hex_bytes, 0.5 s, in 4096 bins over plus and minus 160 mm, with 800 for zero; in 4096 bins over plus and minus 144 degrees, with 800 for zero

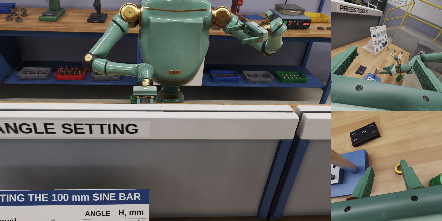R -68 740 1170, 6 65 -76, -100 1 -7, 50. L 320 380 1235, -92 7 -39, -40 -13 91, 110. Base. Camera 806, 2 53 85, 100 -4 0

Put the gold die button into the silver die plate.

79C9068B67FE7FB7FB8B4800800800800800800000800800800
